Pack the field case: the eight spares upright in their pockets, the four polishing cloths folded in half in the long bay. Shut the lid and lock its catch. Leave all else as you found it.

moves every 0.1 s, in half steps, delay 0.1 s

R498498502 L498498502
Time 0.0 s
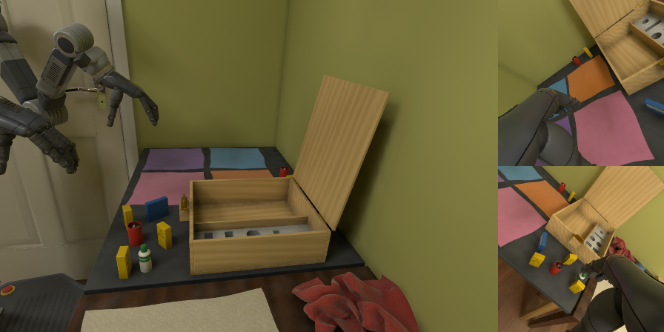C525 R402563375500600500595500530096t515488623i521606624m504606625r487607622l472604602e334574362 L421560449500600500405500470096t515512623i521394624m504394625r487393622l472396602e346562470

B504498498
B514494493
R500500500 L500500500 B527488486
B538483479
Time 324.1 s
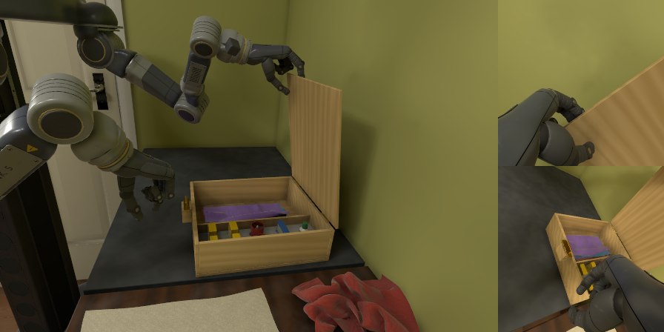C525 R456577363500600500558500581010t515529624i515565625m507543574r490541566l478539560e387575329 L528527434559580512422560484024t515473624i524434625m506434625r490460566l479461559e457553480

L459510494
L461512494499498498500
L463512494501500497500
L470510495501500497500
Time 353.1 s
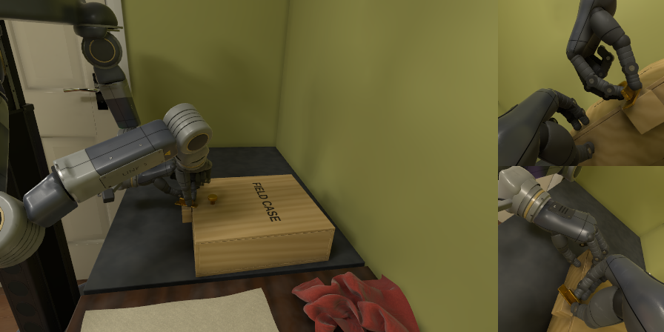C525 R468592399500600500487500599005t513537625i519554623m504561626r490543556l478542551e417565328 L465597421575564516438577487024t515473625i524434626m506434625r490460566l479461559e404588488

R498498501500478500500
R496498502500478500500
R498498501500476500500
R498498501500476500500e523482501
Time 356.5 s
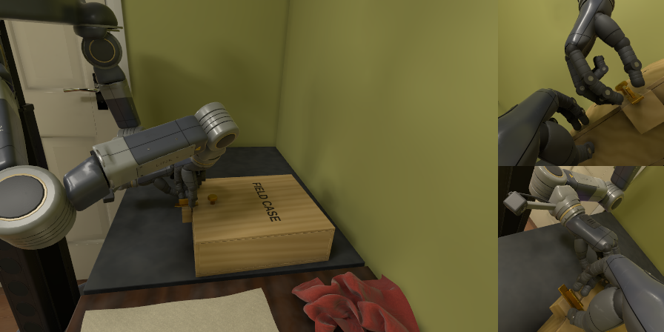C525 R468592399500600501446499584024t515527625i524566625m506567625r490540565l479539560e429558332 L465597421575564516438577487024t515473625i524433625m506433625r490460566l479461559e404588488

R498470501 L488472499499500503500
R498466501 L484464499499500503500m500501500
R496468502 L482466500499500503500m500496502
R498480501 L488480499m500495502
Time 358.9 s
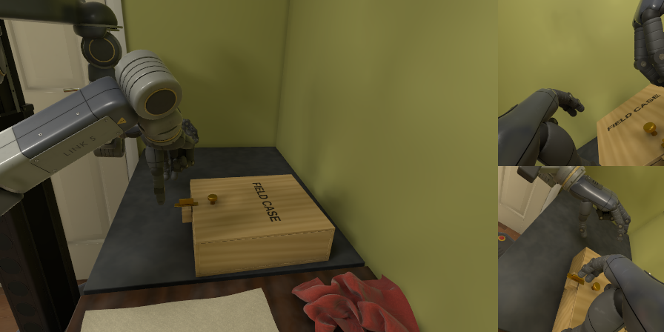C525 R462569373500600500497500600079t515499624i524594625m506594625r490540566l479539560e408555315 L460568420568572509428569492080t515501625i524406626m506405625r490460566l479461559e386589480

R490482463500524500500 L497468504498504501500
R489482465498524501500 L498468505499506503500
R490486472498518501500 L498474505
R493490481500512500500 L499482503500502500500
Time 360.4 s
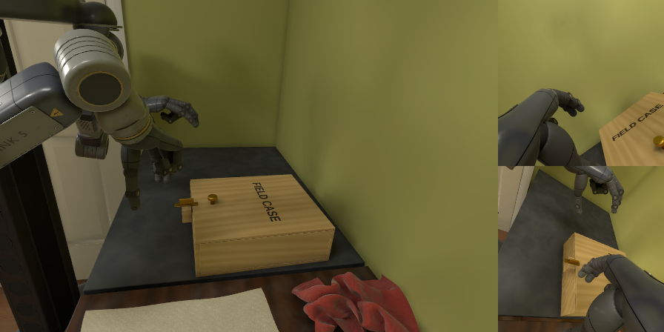C525 R459565361500600500522500598079t515499624i524594625m506594625r490540566l479539560e397554310 L460559421567574505426567495080t515501625i524406626m506405625r490460566l479461559e377588472

done
